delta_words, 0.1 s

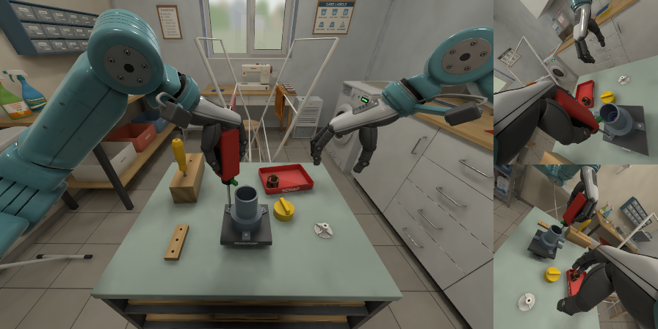R 199 218 319, 0 100 0, -91 0 42, 66, tips 15 7 125, 24 88 126, 7 87 125. L -41 201 304, 4 100 4, -71 5 -70, 36, tips 14 -20 124, 23 -70 126, 7 -71 125. Base. Head 0 35. Camera 1283, 0 57 82, 100 0 0

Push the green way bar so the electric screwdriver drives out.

R right 0t500500500i500500500m500500500 L up 10 tipaway 0 close 15t503474494i499514497m499513496 B500500500
